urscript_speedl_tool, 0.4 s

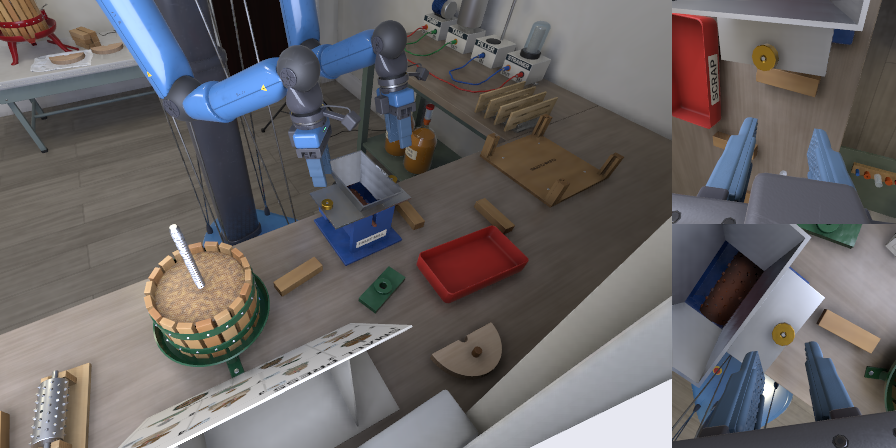R -20 486 592, 18 98 -8, -21 -4 -98, 37. L 168 495 745, 22 95 -23, -36 30 88, 46. Base. Camera 718, 2 74 68, 100 -2 0

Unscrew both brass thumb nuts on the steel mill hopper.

speedl(in_tool([0.000, 0.000, 0.000, 0.00, 0.00, 0.00]), a=5) # right
rq_move(155) # right
speedl(in_tool([0.062, -0.071, 0.002, -0.12, 0.17, 1.70]), a=5) # left
rq_move(146) # left
set_base([0.000, 0.000, 0.000])
